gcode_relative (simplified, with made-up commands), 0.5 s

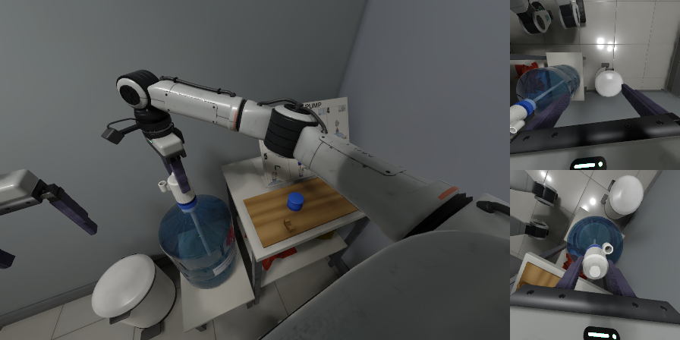R 562 -25 148, 0 0 -100, 97 24 0, 56. L 504 249 155, 0 0 -100, 0 100 0, 128. Base. Head -30 41. Camera 143 -42 508, 65 -37 -66, -50 -87 0

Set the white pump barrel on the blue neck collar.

T1 G91 G1 X-0.3 Y-0.2 Z0.3 A0.0 B0.0 C-29.7 S69.4
